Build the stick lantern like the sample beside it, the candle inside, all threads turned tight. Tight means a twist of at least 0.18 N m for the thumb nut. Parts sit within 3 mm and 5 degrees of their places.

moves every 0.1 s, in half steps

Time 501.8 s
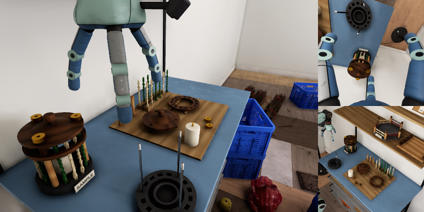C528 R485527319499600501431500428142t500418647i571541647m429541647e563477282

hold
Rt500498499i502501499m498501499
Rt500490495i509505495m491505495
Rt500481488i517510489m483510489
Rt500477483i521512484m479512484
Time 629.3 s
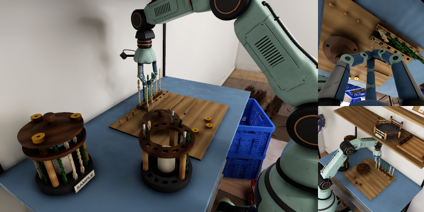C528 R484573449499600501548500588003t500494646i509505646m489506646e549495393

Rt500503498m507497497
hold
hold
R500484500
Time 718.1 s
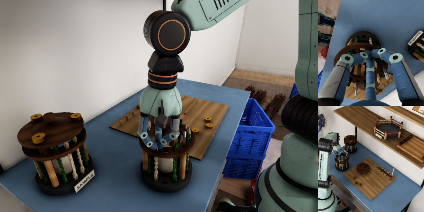C528 R499572342493600499413494548003t500493646i510503646m490503646e579472361

Rt500499500i501501500m499501500
Rt500497499i503502500m497502500
Rt500495500i504503500m496503500
Rt500491500i505505500m494505500
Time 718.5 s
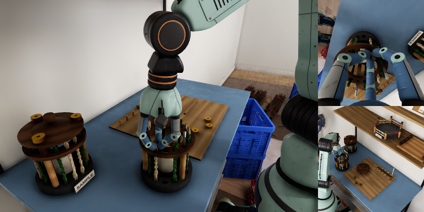C528 R499572342493600499413494548011t500489646i513506646m487506646e579472361

Rt500493501i503503501m497503501
Rt500495501
R500498500t500496500i502502500m499502500
R500480500t500497500
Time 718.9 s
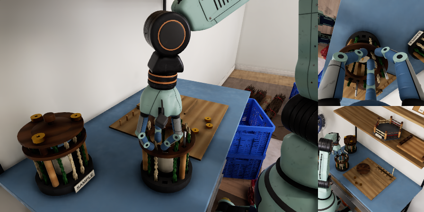C528 R499572342493600499413494548021t500482646i516509647m484509646e579472361

R500464500
R500462504
R498468512500496500500
R499482532502490500500
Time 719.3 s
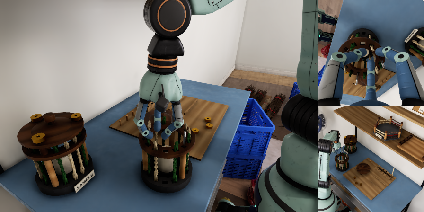C528 R499564344492600499412494546023t500481646i517510646m483510646e582471362

R500496554502486500500
R500500576502478500500
R501500594504474500500
R499502604506472500500
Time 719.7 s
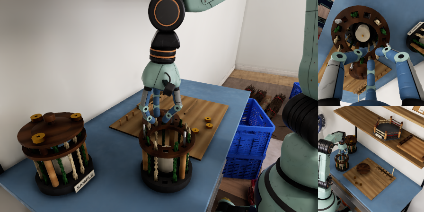C528 R499564362493600500405493531023t500481646i517510646m483510646e585471362

R499502604506470502500
R499502606506470500500
R499502606506470500500
R499502606506470500500
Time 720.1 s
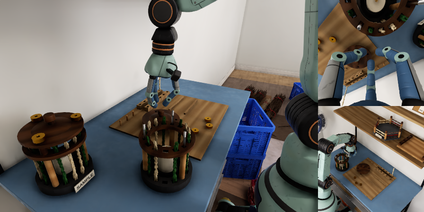C528 R499565385492600501401492508023t500481646i517510646m483510646e583471362

R499502604508470500500
R499502608508470500500
R497502608506470500500
R499504606506470500500
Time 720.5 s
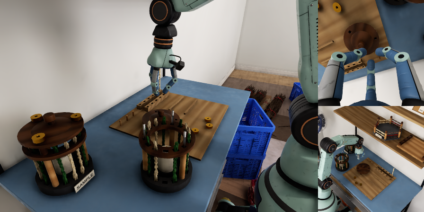C528 R499565408492600504401493485023t500481646i517510646m483510646e577473366

R499504606508470498500
R499502608508470498500
R497502608506470500500
R499502606506470500500
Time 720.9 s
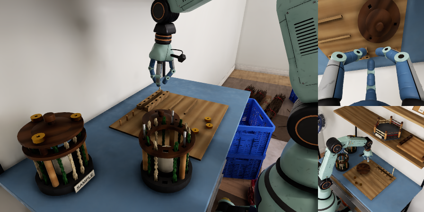C528 R500565432492600506407495462023t500481646i517510646m483510646e569477374

R499502606506470498500
R499502604506470498500
R499504606508470498500
R499502606508470500500
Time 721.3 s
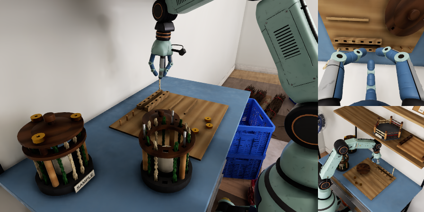C528 R500565455492599508418498442023t500481646i517510646m483510646e562483386

R499502606506470500500
R499502608506470498500
R497504606506472498500
R497504604506470498500
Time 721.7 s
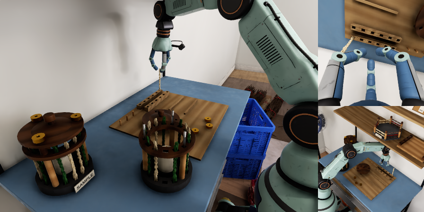C528 R500566479492599509433502426023t500481646i517510646m483510646e557495401

R499502602506470498500
R499502598506474498500
R499502586506478500500
R500504558506484500500
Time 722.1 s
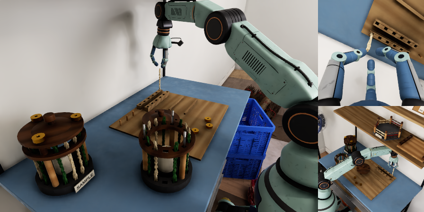C528 R500566499492599511449505414023t500481646i517510646m483510646e553514418

R499504536504490500500
R498502516
hold
hold
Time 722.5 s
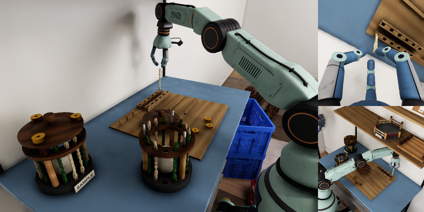C528 R501567502492599512451506413023t500481646i517510646m483510646e552522423

hold
R498514500
R498526500500498500500
R500528498
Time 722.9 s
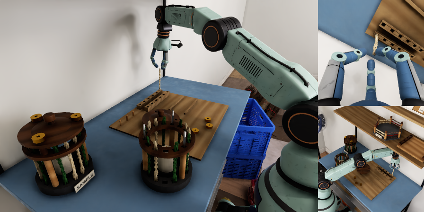C528 R500570502492599512452507412023t500481646i517510646m483510646e552521422

R500524498
R500514500
hold
hold
Rt500504500i496498500m504498500
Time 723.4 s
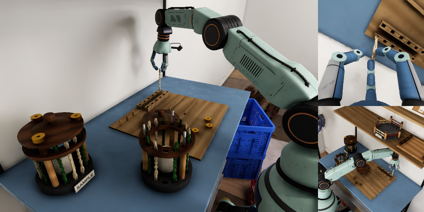C528 R500573502491599512452507412023t500481646i517510646m483510646e552519421

hold
Rt500504500i496498500m504498500
Rt500504500i496498500m504498500
Rt500504500i496498500m504498500
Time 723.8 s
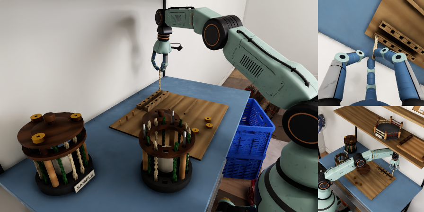C528 R500573502492599512452507412013t500486646i513507647m488507646e552519421

Rt500504500i496497500m504498500
Rt500504500i495497500m504497500
Rt500504501i500500499m499500500
Rt500504500i500501499m500501499
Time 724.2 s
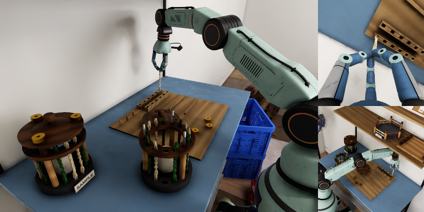C528 R500573502492599512452507412006t500491647i511505647m489505647e552519421

Rt500505500m500501499
Rt500502498i494497498m506497498
Rt500503497i490495496m510495496
hold
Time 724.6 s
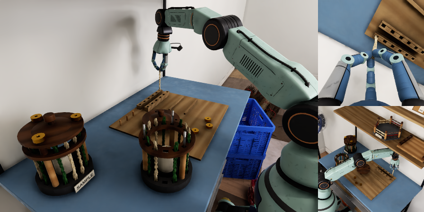C528 R500573502492599512452507412003t500494646i510505647m490505647e552519421

Ri492497497m508497497
Rt500504498
R500498500
R500492500m508497496
R500486500i492497496
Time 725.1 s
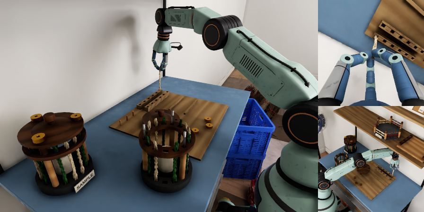C528 R500572501492599512452507412003t500494645i510504647m490504647e552519421

R500482500
R502484498
R506490492
R510494486
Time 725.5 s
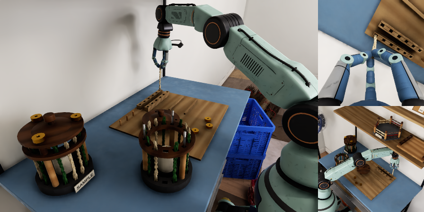C528 R501569500491599512452507412003t500494645i510504647m490504647e552518421

R515498480
R517500477t500503499
R514496484
R506490492
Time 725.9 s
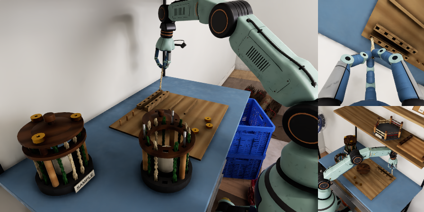C528 R504568496491599512452507413003t500494646i510504647m490504647e555509415

R502482498
R502478496
R503480480500504500500
R507488460498510500500
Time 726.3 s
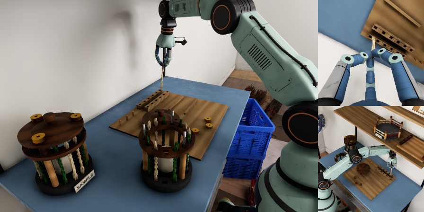C528 R505564493492599512450506414003t500494646i510504647m490504647e556506413

R512490436496514500500
R515488415496518500500
R517484403496520500500
R517484399496520500500
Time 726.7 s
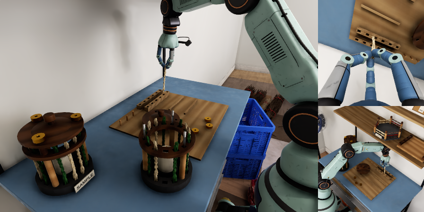C528 R508562474492599511439504421003t500494646i510504647m490504647e560491399

R519484399496522500500
R519486401496522500500
R519486401494522500500t500502499i492496496m507497496
R517484401494520498500
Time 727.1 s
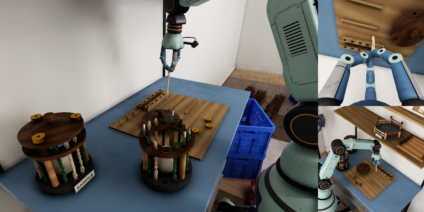C528 R512559452493599510426501432003t500494646i510504647m490503646e568479382

R515484401496520498500
R515482399496522500500
R513480402494522500500
R509478402494522498500
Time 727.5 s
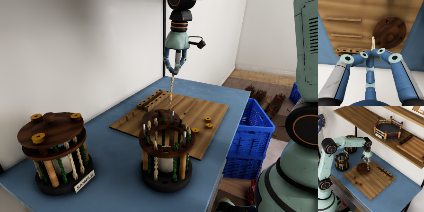C528 R515555430494600508416500445003t500493646i510503647m490503646e578473368

R503474402494522498500
R499470402494520500500
R495466402496520500500
R491464404496520498500
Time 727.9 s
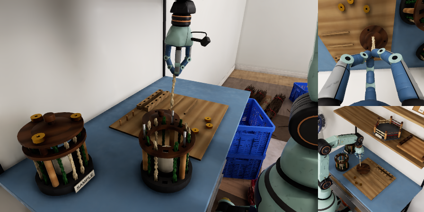C528 R514548408496600507409499459003t500493646i510503647m490503646e588470360

R487460404494520498500
R483458406494520500500
R481456407496520500500
R479456409496520498500
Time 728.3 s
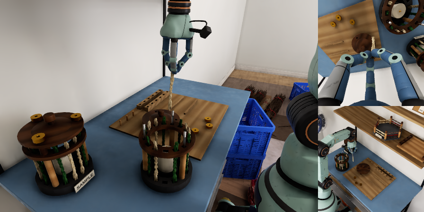C528 R511539388497600505403498474003t500493646i510503647m490503646e595469358

R477454409496520498500
R479458409496520498500
R481468403494520500500
R483480400494520500500
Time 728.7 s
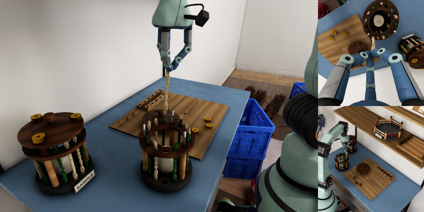C528 R507532367497600503401498489003t500493646i510503647m490503646e595469361

R489500400496522498500
R493520402496520498500
R495532410496518498500
R498532424496516498500
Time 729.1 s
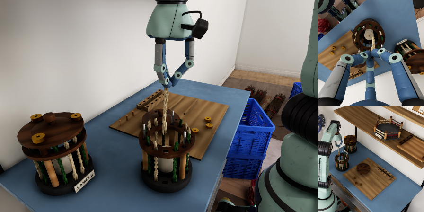C528 R506536347499600502400499504003t500493646i510503647m490503646e591470364

R498528444496512500500
R499522466498508500500
R500512484
R498504496498500500500
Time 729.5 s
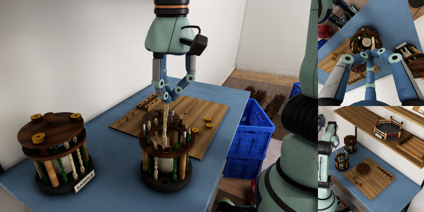C528 R505540341499600501400499509003t500493646i510503647m490503646e589470363

R500500500
hold
Ri491496495m507496496
R502500502
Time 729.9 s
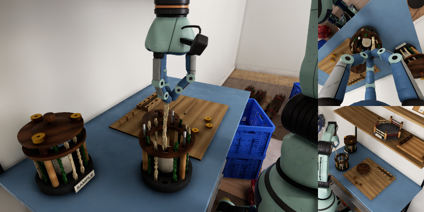C528 R505540341499600500400499509003t500493646i510503647m490503646e589470364

R504502502
R504502502
R502502502
R500506500
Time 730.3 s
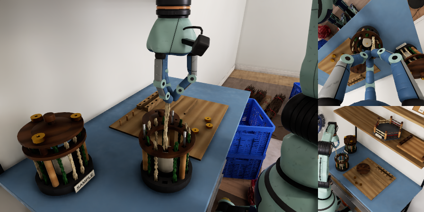C528 R506540341499600500400499509003t500493646i510503646m490503646e590470364

R500508500
R500510500
R500510500
R500508500
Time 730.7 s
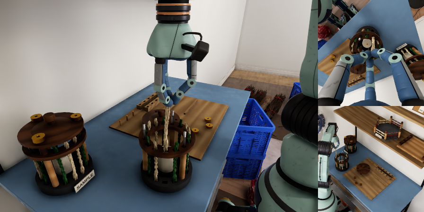C528 R506542341499600500400499509003t500493646i510503646m490503646e590470364

hold
hold
hold
R496516498502500498500
R494532498
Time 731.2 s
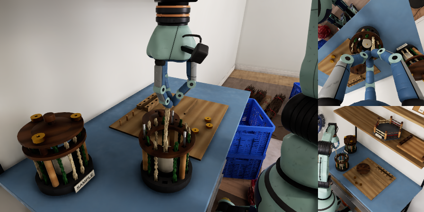C528 R506544341500600501400500509003t500493646i510503646m490503646e589470363

R494542498502500498500
R496550498502500498500
R498558498502500498500
R500564498
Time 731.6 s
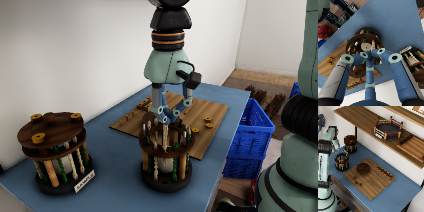C528 R505555341502600502400501509003t500493646i510503646m490503646e585471362

R500562500
R500552500
R500538500
R500524500
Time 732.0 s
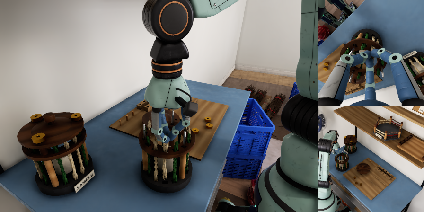C528 R505567341502600502400502509003t500493646i510503646m490503646e581471361

R500518500
R500516500
Ri493496495m507498496
hold
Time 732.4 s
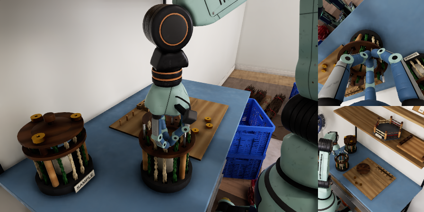C528 R505570341502600502400501509003t500493646i510503646m490503646e580471361

R502500500
hold
R500500500500502500500
R498500500500510500500i493498497m507497497
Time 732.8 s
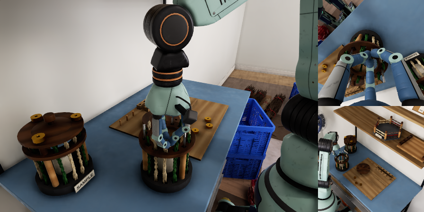C528 R505570341502600502400501509002t500493646i510502646m490503646e580471361

R498502500500518500500
R498502500500528500500
R498502502500534500500
R498502502500538500500
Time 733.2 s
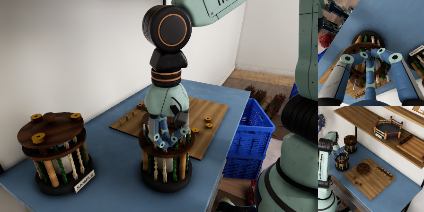C528 R504570341502600502404501528003t500493646i510502646m490503646e579472361

R496502500500538500500
R496504500500536500500
R496504502500530500500i491500497m506496497
R498508502500522502500
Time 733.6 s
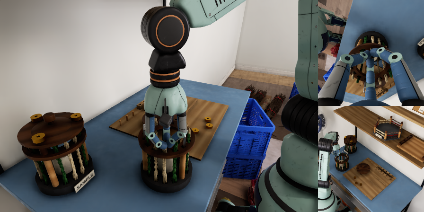C528 R504571341503600501415502553003t500492646i511500646m491503646e578472361

R498512500500512502500t500502499i494500498m504497498
R496510498t500501499i498501499m501499499
R494506494t500499500i501501500m499501500
R494502490500500500500t500498500i503503500m498502500
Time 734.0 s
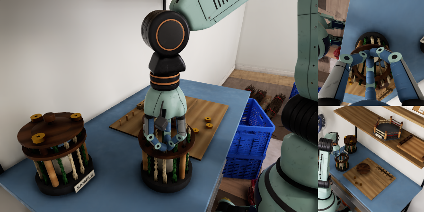C528 R504572341502600501418501558006t500490647i511500645m489504647e578472361

R496502488t500498499i504503500m498502499
Ri502501500
R498500498t500494499i503503500m498502499
Rt500492501i504505501m496504500
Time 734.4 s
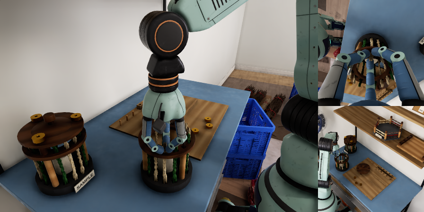C528 R503572339502600501418501558013t500487646i514502645m485506646e577472360

Rt500493501i503506501m496505500
Ri502505501m499502500
R500496500
R500482500i500502500
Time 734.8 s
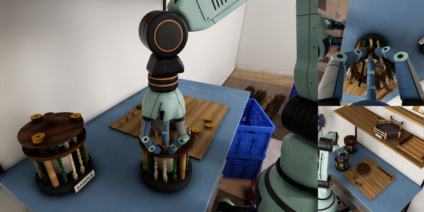C528 R503572339502600501418501558023t500480647i517509646m482510646e577472360

R500468506t500494500i505504500m496503500
R501466522500496500500t500489500i510507500m490506500
R499470542500494500500
R498474566500492500500
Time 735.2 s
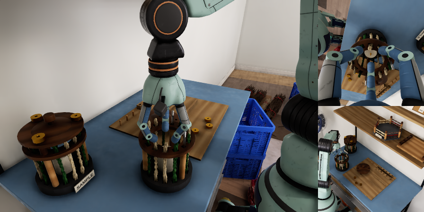C528 R503565344502600501417501556042t500471647i525514647m475514646e581471361

R497476586500488500500
R497476598500486500500i501500500
R495480600500488502500
R495490606500486502500
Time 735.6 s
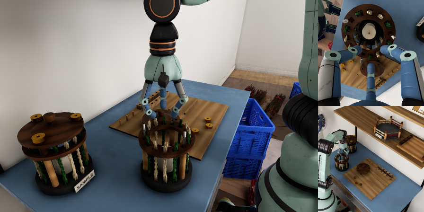C528 R502560364501600500412501548046t500469647i527515647m473516646e584471362

R495502604502486500500
R495516602502486500500
R495532600502486502500
R497546596502488502500
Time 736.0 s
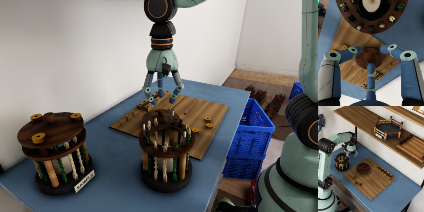C528 R502563387500600500407500538046t500469647i527515647m473516646e580472363

R497556592502488502500
R495560586502488500500
R495562586502490500500
R496560580502490502500
